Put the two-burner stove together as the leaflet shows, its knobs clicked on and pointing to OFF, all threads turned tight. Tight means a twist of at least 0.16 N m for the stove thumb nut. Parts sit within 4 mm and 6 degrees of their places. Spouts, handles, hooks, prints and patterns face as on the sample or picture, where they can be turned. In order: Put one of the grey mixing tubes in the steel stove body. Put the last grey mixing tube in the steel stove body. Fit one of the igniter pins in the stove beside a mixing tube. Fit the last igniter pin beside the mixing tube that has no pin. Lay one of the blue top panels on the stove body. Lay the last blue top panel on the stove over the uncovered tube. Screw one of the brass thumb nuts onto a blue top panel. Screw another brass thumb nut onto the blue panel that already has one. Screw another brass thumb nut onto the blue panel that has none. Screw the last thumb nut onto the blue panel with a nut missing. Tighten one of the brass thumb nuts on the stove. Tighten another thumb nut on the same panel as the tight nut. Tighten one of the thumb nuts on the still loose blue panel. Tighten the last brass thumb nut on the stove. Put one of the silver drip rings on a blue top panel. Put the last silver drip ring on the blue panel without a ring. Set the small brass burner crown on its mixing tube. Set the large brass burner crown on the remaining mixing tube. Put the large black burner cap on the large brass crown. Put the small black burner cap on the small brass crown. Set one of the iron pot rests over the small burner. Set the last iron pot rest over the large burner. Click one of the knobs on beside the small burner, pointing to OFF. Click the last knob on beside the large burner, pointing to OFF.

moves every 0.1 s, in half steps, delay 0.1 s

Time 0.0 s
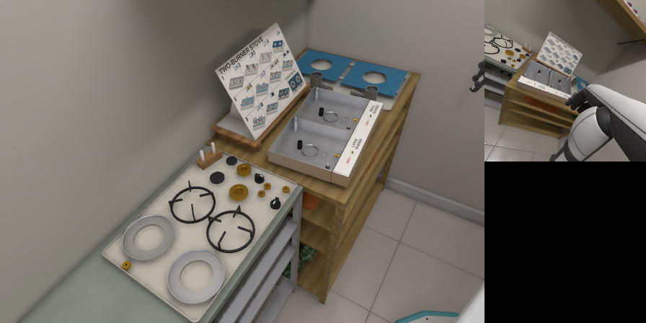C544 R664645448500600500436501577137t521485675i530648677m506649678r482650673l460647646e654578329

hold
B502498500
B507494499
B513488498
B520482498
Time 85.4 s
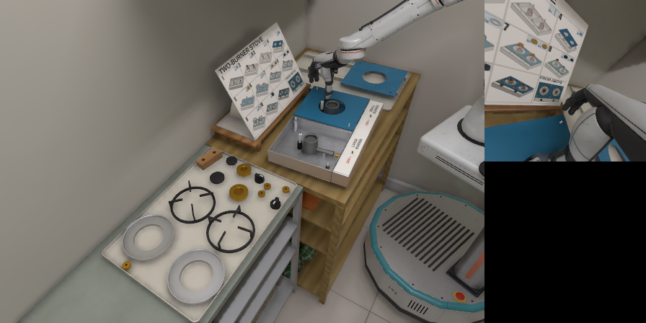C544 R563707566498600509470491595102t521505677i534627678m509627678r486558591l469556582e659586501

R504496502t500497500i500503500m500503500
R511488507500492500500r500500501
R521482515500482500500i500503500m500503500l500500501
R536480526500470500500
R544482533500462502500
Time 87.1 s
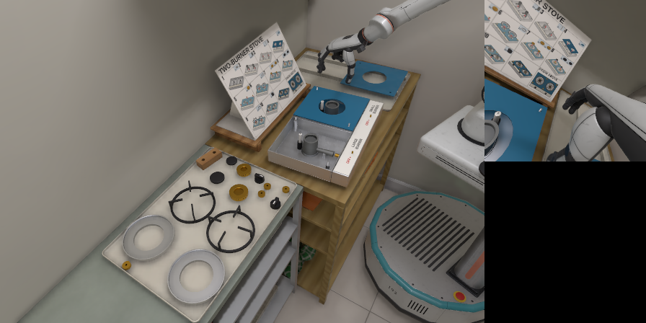C544 R579701579493600507425491566108t521502677i534631678m509631678r486557594l470556585e677580503

R513496509500490500500
R515496509500488500500
R515496511500486500500
R519496513498484500500
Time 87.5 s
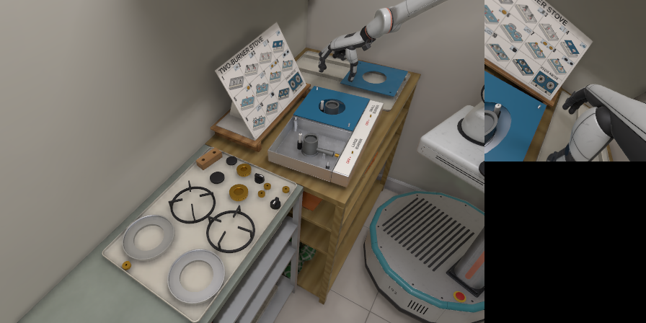C544 R582700582493600506420491559108t521502677i534631678m509631678r486557594l470556585e678580504

R525496518500480500500
R528496522500476502500
R526496522500474502500
R530498522500474500500
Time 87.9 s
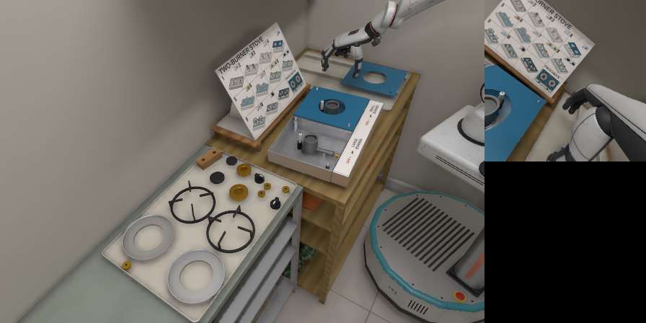C544 R587700585492600505412491546108t521502677i534631678m509631678r486557594l470556585e679581506

R542500531500462500500
R555506544500450500500
R562520550498444500500
R559534548498446498500
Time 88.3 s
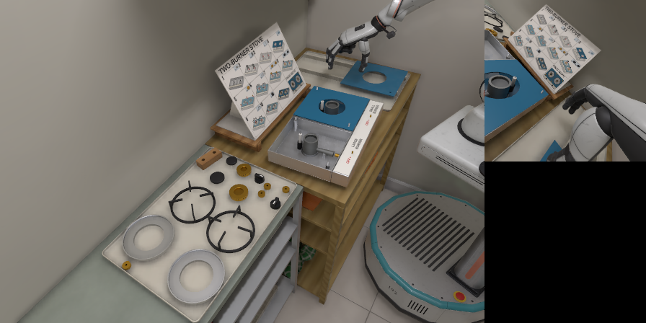C544 R595700593491600503402491519108t521502677i534631678m509631678r486557594l470556585e678583515

R549552539498456498500
R536564526498470498500
R521556513500484498500
R510538505
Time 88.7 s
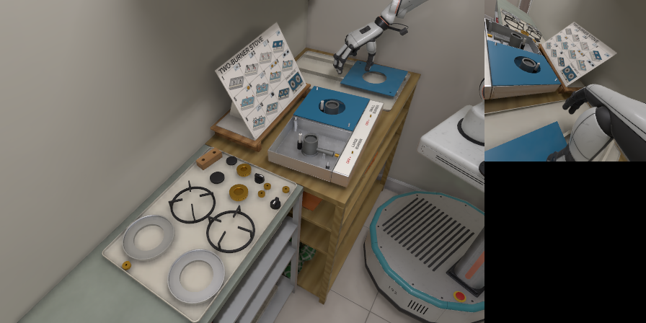C544 R604709600491600499401491488108t521502677i534631678m509631678r486557594l470556585e675591532

R504516500500498500500
hold
hold
R500498498
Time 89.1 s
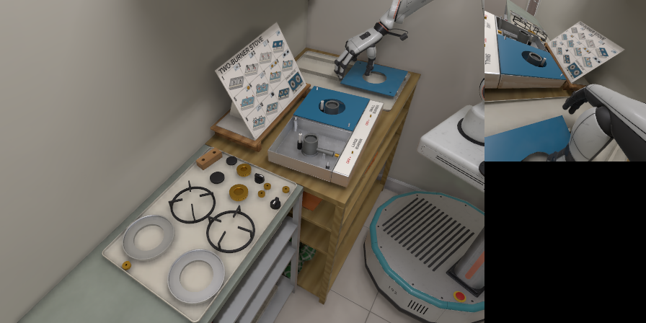C544 R606716602491600498402491482108t521502677i534631678m509631678r486557594l470556585e675594536

hold
hold
hold
R500498498
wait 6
R500510498
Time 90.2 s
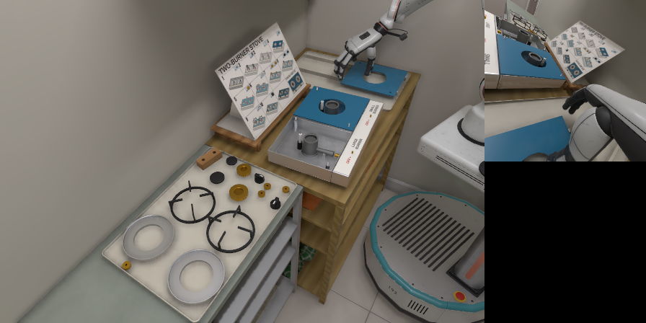C544 R606716601491600498402491482108t521502677i534631678m509631678r486557594l470556585e674594536

R500524498
R500530498
R502526500
R502522500
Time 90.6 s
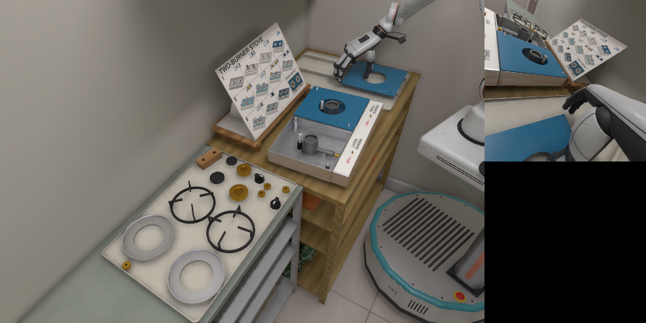C544 R606720601491600498402491482108t521502677i534631678m509631678r486557594l470556585e673595538

R502520498
R502512498
hold
hold
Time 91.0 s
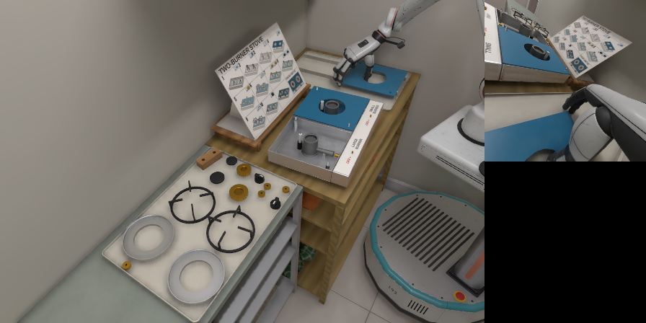C544 R606725601491600498402491482108t521502677i534631678m509631678r486557594l470556585e673597540

hold
R500500498t500505500i500494500m500495500
hold
Ri500495500m500495500
Rt500505500i500494500m500495500
Rt500505500m500495500
Rt500501500i500499500m500500499
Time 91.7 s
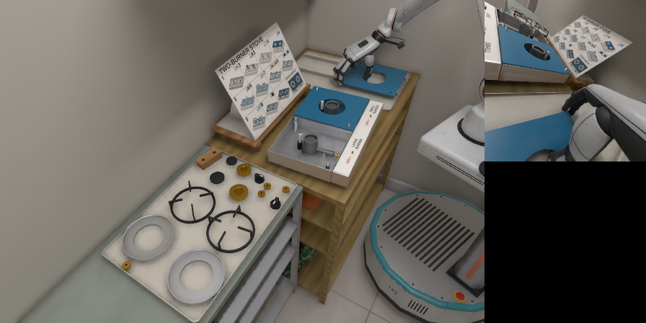C544 R606725601491600498402491482097t521506676i534623678m509625678r486557594l470556585e673597540

Rt501516500i499494500m500494499r500500498l500500498
Rt502532498i499486500m500486498r500500496l501500496
Rt503544495i498479499m500479497r500500496l501501496
Rr500500496l501501496
Rt502544494i497477498m500477496r500500496l501501496
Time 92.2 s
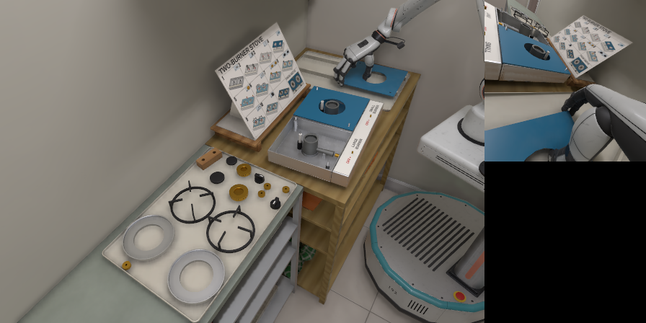C544 R606725601491600498402491482091t521510676i535621678m508623678r486557590l470556581e673597540

Rr500500496
R502500500r500501496l500501497
Rr500501496l500501497
hold
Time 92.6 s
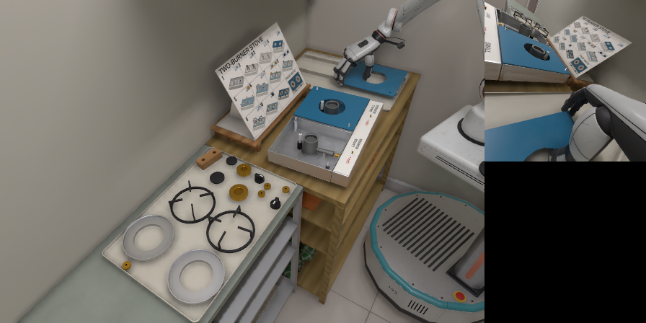C544 R606725601491600498402491482090t522511676i535621678m507623678r486558584l470558576e673597540

Ri497477498r499501497l500501497
hold
Rr499502498l500501498
hold
hold
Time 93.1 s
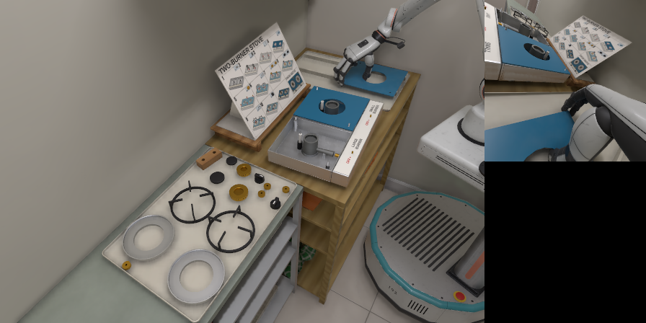C544 R606725601491600498402491482090t521510676i535621678m507623678r486560580l469559573e673597540

R500498498r500502499
R500494498
R502488498
R502484498
R502482498
R502484498
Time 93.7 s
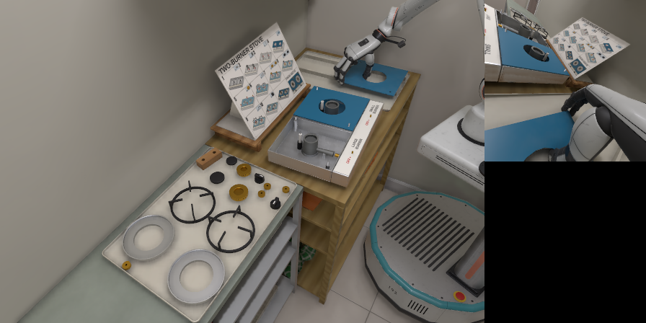C544 R606723601490600498402490482090t521510677i535621678m507623678r486561580l469559572e673597539

R502486500
R500488500502500496500
hold
hold
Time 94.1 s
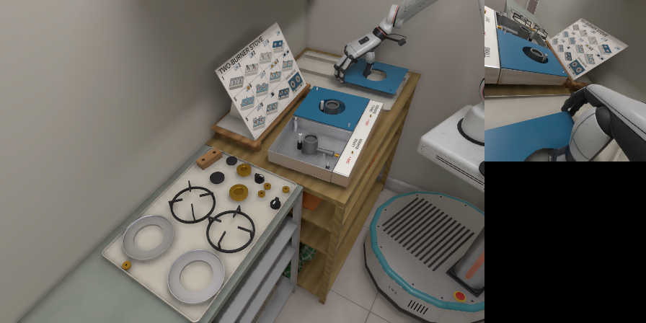C544 R606721601491600499402491482090t521510677i535621678m507623678r486561580l469559572e674596538

hold
hold
Rt501543494i496477498m502477497
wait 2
R502482498
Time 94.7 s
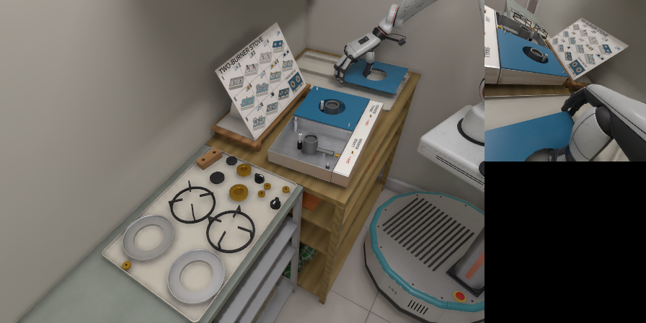C544 R606721601491600499402491482091t520510676i535621678m508623678r486561580l469559572e673596538

R500468494
R489454483
R478448469500500496500
R467450454
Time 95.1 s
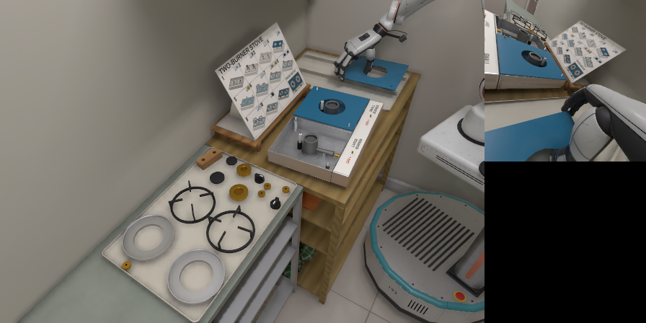C544 R605717601491600499402491482091t520510676i535621678m508623678r486561580l469559572e674593535

R458458441
R452466435
R449474431500498498500
R449480431
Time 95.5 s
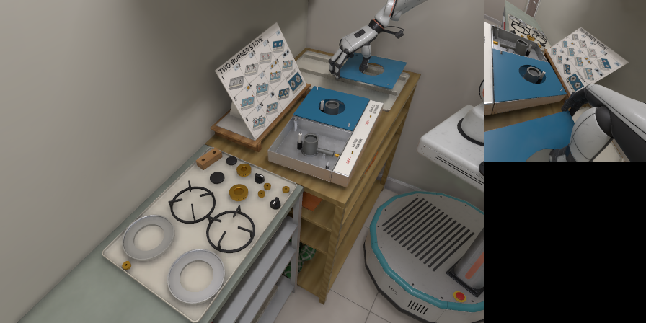C544 R597707590492600499402492482091t520510676i535621678m508623678r486561580l469559572e674588525

R449484431t504543494i496476498m502477496
R449486429
R449486429500498500500
R451486431
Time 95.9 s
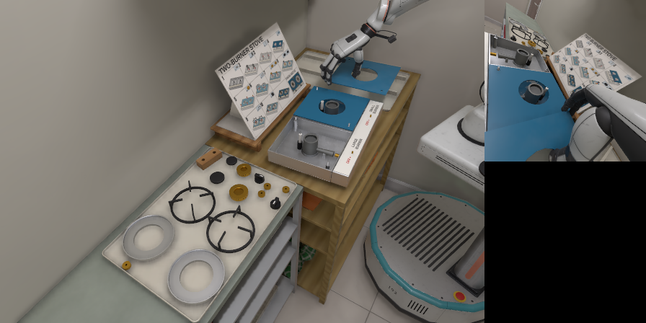C544 R584704573492600499402492482091t520510676i535621678m508623678r486561580l469559572e672585516

R449486431
R451488431
R449486431
R449484431500498500500
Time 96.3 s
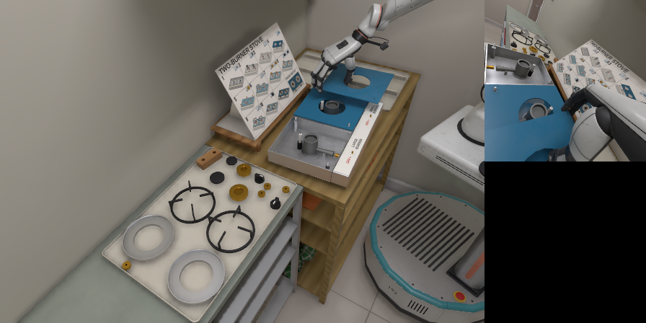C544 R572702558492600499402492481091t521510677i535621678m509623678r486561580l469559572e671583510

R449486429
R449486431
R449486431498498500500
R449486431
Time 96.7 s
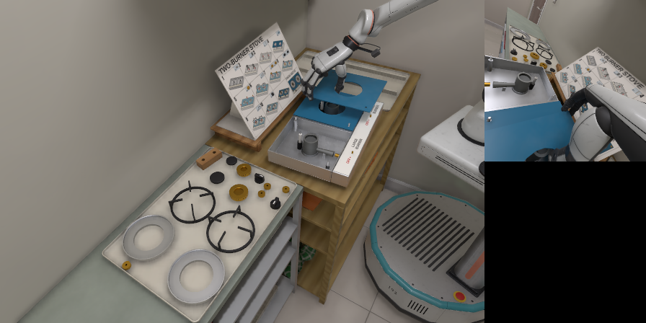C544 R560700543492600499402492480091t521510677i535621678m509623678r486561580l469559572e669583506

R451486433
R451486431
R449486431
R451486431500498498500
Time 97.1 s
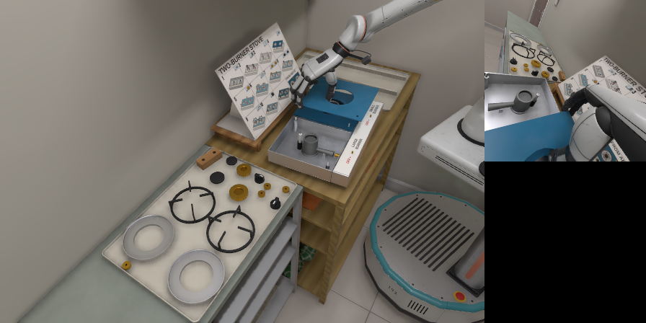C544 R549697528492600498403492479091t521510677i535621678m509623678r486561580l469559572e666583502

R451486431
R449486431
R451488433
R451490433
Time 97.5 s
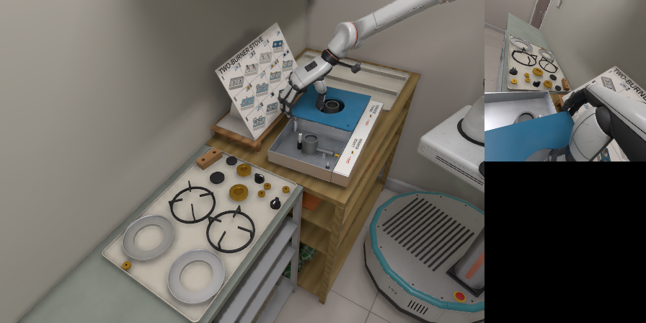C544 R538696514493600498403492479091t521510677i535621678m509623678r486561580l469559572e660585499

R449496431500498500500
R449504431
R454512435
R462524448
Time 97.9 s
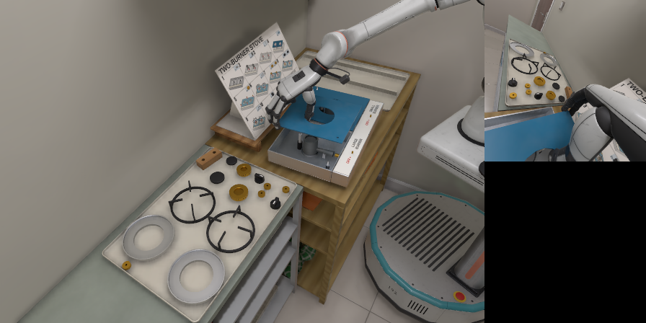C544 R526695499492600498403492478091t521510677i535621678m509623678r486561580l469559572e653588496

R473532464
R487534479
R497526492
R502512500
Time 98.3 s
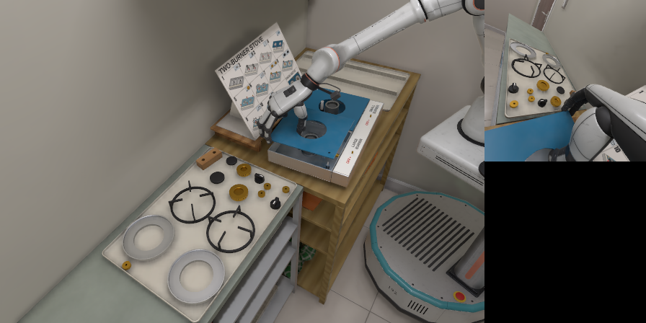C544 R518702488492600498403492478091t521510677i535621678m509623678r486561580l469559572e646592493

hold
hold
hold
hold
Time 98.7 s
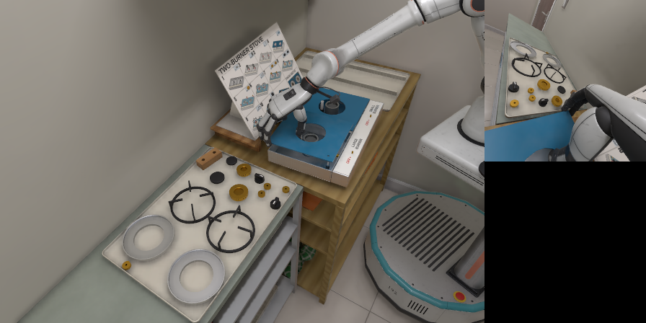C544 R518704488492600498403491478091t521510677i535621678m509623678r486561580l469559572e645592493

hold
R506498502500498498500t504543494i495476497
hold
R504496502
hold
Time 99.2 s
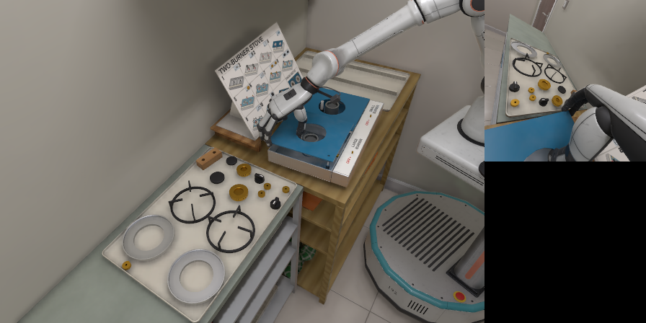C544 R518705488492600497403491477091t522510677i534621678m508623678r486561580l469559572e645592494

hold
hold
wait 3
R506504500
R506514500502500500500t502544494i495476498
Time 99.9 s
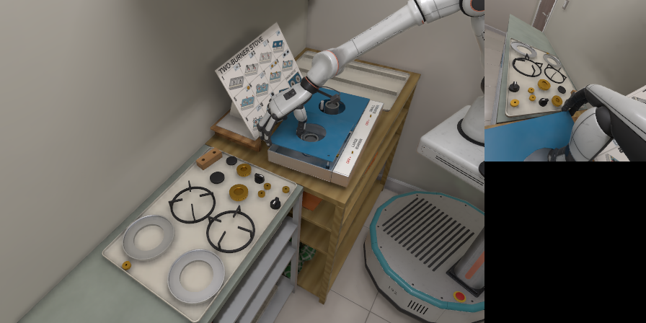C544 R518704488492600497403491477091t522510677i534621678m508623678r486561580l469559572e645592494

R506518498504498500500
R504514498
R504510500
R504510500
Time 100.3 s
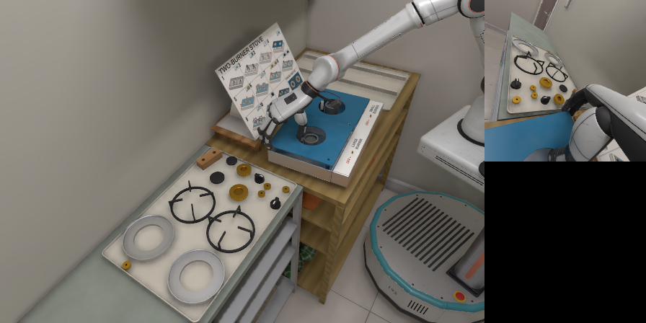C544 R518708488491600499403491476091t522510677i534621678m508623678r486561580l469559572e644593493

R504508500
R504506500t501544494m502477496
R504502502
hold
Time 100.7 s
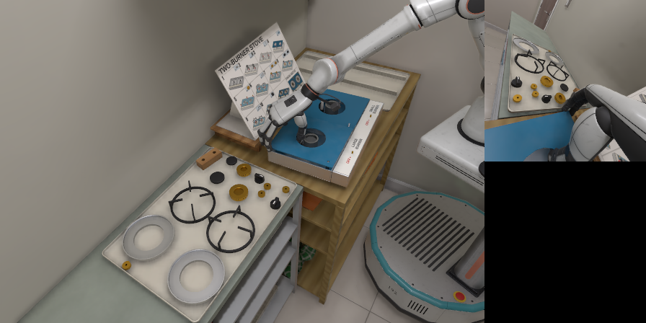C544 R518711487491600499403491476091t522510677i534621678m508623678r486561580l469559572e643594493

R504498500
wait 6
R504502502
R504508502
R504512500
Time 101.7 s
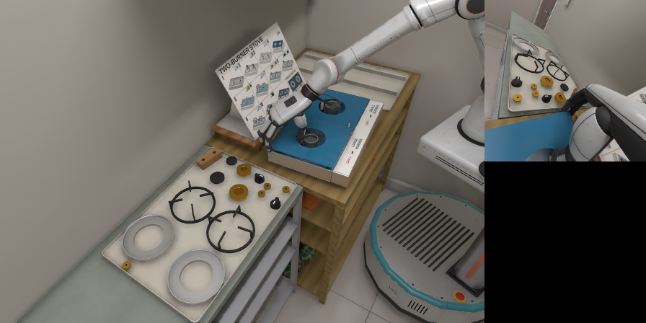C544 R518711487491600499403491476091t521510677i534621678m508623678r486561580l469559572e642594493

R504510500
hold
hold
hold
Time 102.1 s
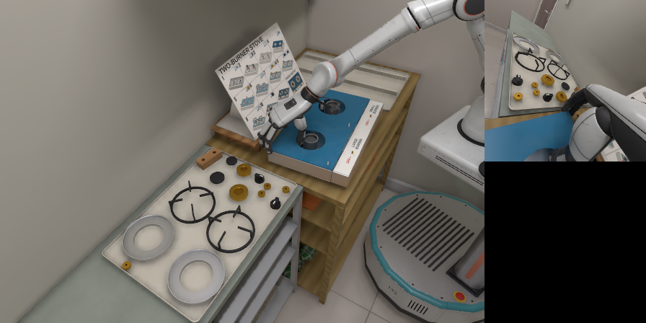C544 R518713487491600499403491476091t521510677i534621678m508623678r486561580l469559572e641595493

R504502502500500500500t500522499i498488500m502488499
Rt500499500i500499500m500499500
Ri500501500m500501500
Rt500499500i499502500m500501500
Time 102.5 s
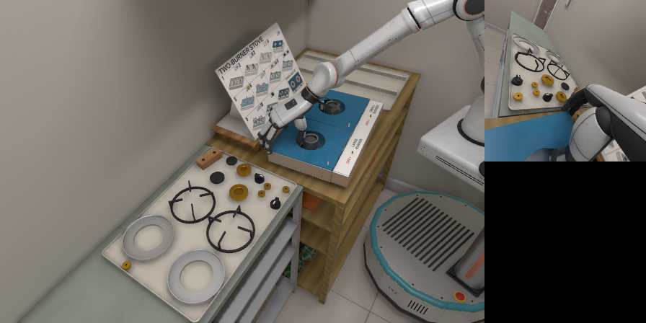C544 R518714487490599499403490476093t521509677i535622678m508624678r486561580l469559572e641595494

Rt500499500i499502500m500502500
Rt500498500i499502500m500502500
Rt500497500i499505500m501504500r500497504l501498504
Rm501504500r500496505l500498504
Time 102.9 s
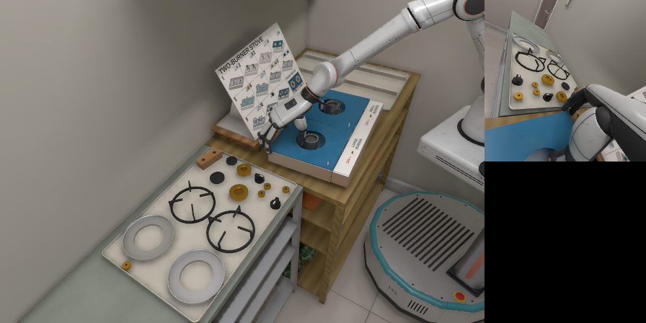C544 R518714487491600499403491476098t521507677i534624678m508626678r486561580l469559572e641595494

Ri499504500r500498509l501496505
R502500498i500501500m500499500r500499507l501498507
Ri500499500r500500506
Rl500501504
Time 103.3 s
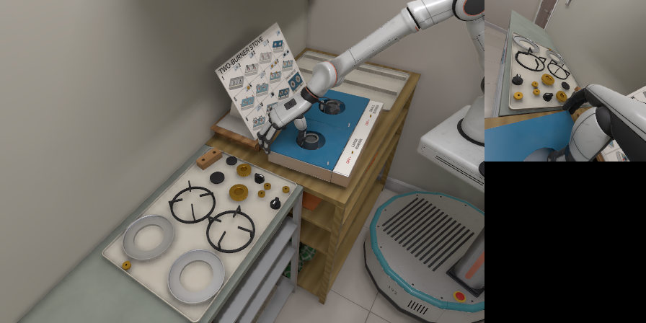C544 R518714488491600499403491476103t521505677i533629678m509630678r486558589l470555579e641595494

R502490500r500500503l500500502
R502476500l500500502
R502466500t501500500
R502464500t500501500
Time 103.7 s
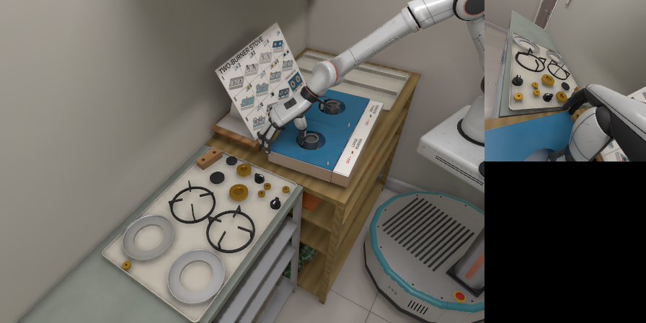C544 R518712487491600499403491476103t521504677i533628678m509628678r486557593l469555584e642594493

R502472500
hold
hold
hold
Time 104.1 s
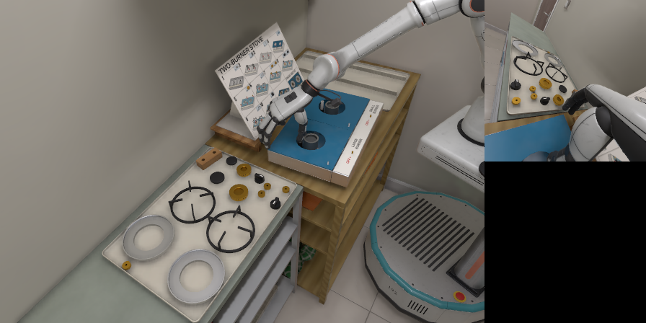C544 R518707487491600499403491476102t521505677i533628678m509628678r486557593l469555584e644593493

hold
hold
R502486500
R502474500
R504470502
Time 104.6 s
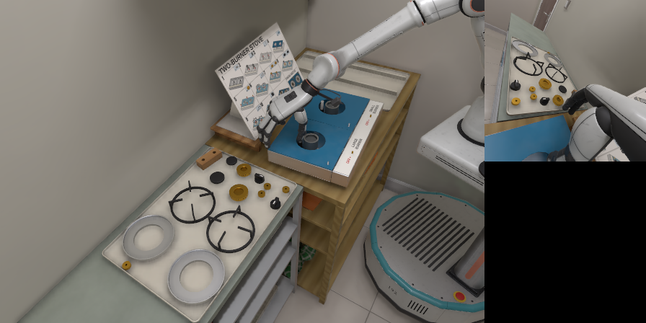C544 R518705487491600499403491476102t521505677i533628678m509628678r486557593l469555584e644593493

R506476502
R504486500
hold
hold
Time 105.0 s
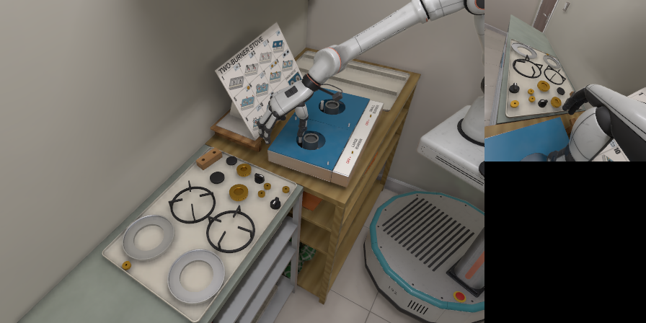C544 R519701487491600499403491476102t521505677i533628678m509628678r486557593l469555584e647591493

hold
hold
B498504500
B496511500
B493519500
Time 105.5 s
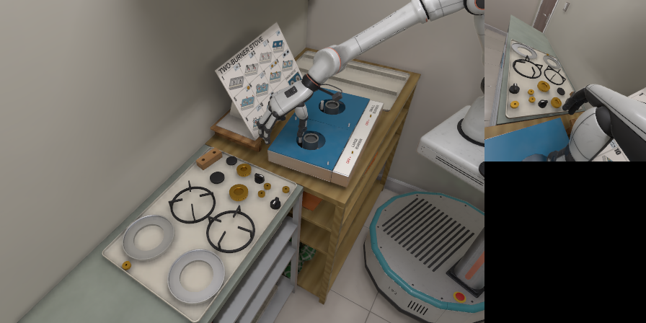C544 R518701487491600499403491476102t521505677i533628678m509628678r486557593l469555584e646591493

B490527500
B487534500
B485540500
B483546500
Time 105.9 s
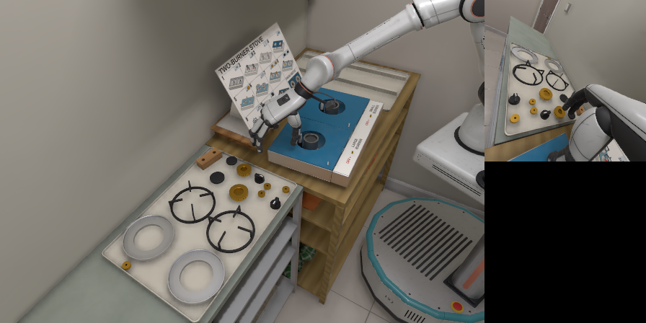C544 R510702475491600499403491476102t521505677i533628678m509628678r486557593l469555584e640591483

B481552500
R502498500 B479556500
B478559500
B476563501
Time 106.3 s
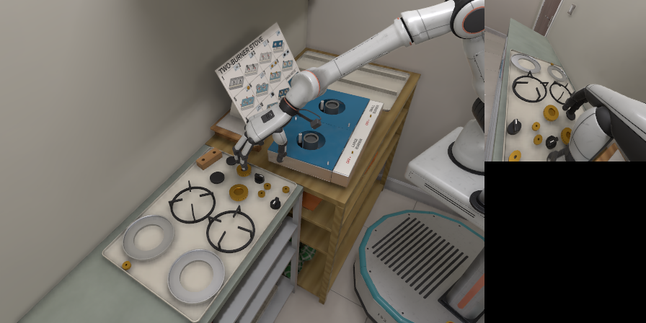C544 R497702455491600499403491476102t521505677i533628678m509628678r486557593l469555584e627591463

B476565501
B475566500
B475566500
B476565500
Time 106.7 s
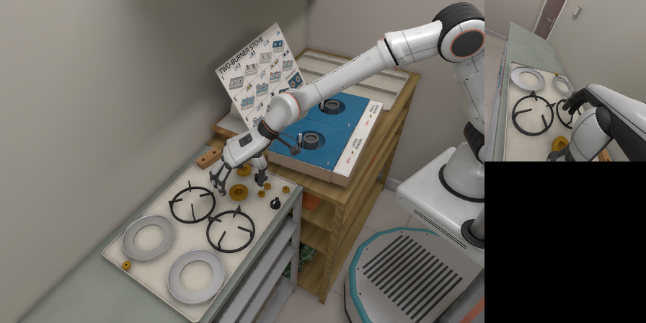C544 R480702429491600499403491476102t521505677i533628678m509628678r486557593l469555584e610591438

B477562500
B478560500
B479556500
B480551500
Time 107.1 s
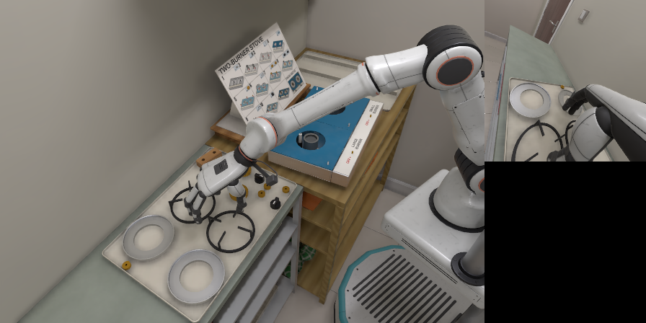C544 R464701405491600499403491476102t521505677i533628678m509628678r486557593l469555584e594591413

B483545500
B485541501
B487534501
B490527500
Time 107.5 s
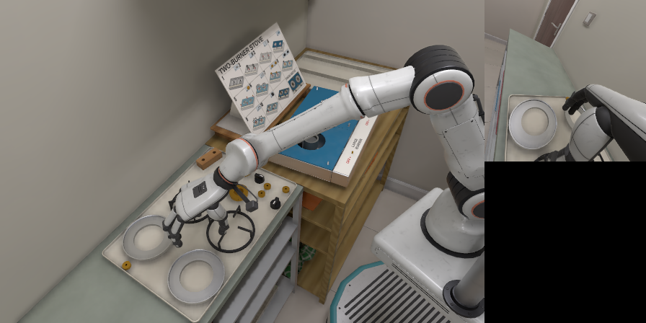C544 R452701387491600499403491476102t521505677i533628678m509628678r486557593l469555584e582591395

B493519500
B496511500
B499506500
B501511500
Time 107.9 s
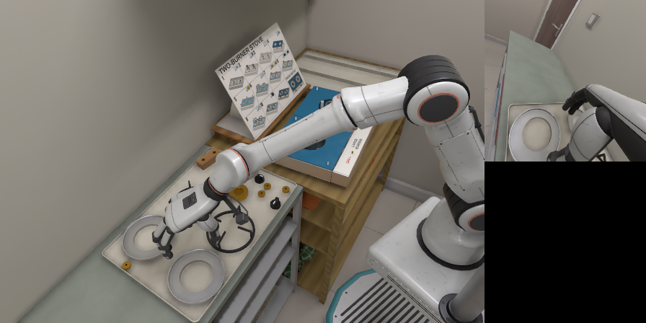C544 R448701380491600499403491476102t521505677i533628678m509628678r486557593l469555584e576591387

B503526500
B505541500
B506548500
B506545500
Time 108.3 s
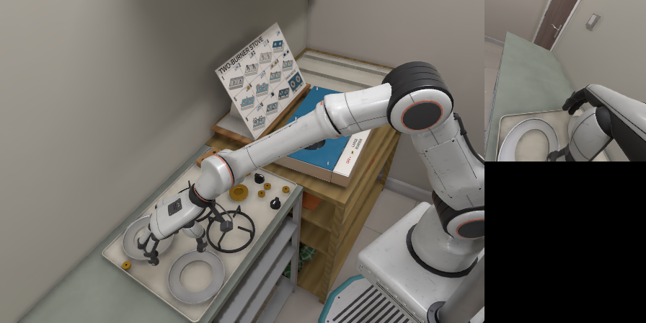C544 R437701374490600499403490476102t521505677i533628678m509628678r486557593l469555584e567591382

B504535500
B502518500
hold
R506494502500500502500
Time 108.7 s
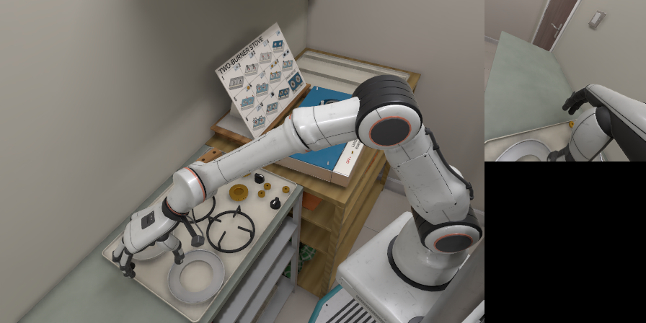C544 R425702368491600499403491476102t521505677i533628678m509628678r486557593l469555584e554591374

hold
hold
hold
hold
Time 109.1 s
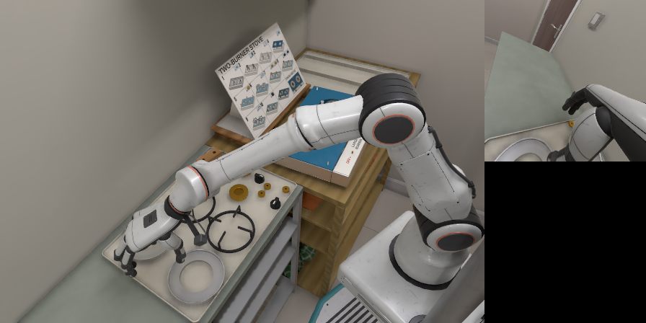C544 R426701368491600499403491476102t521505677i533628678m509628678r486557593l469555584e554591374

hold
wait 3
R509492507500508500500t500506500i500495500m500495500
R517486515500518500500t500511500i500489500m500489500
R523488520500524500500t500512500i500488500m500488500
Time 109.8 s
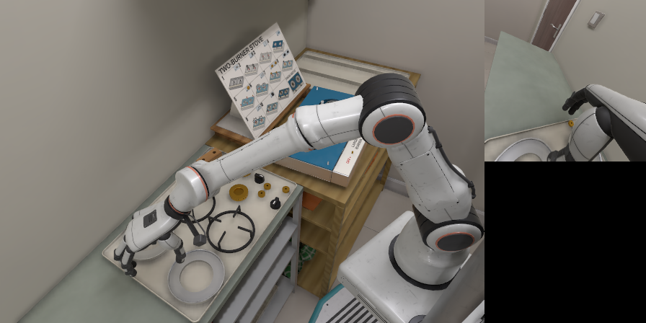C544 R426701369491600499403491478099t521506677i533626678m509627678r486557593l469555584e555591374

R524496522502524498500t500511500i500488500m500488500
R524498524502526498500t500510500i500488500m500488500
R524498522500526500500t500509500i500488500m500487500
R524498522500524500500t500509500i500488500m500487500
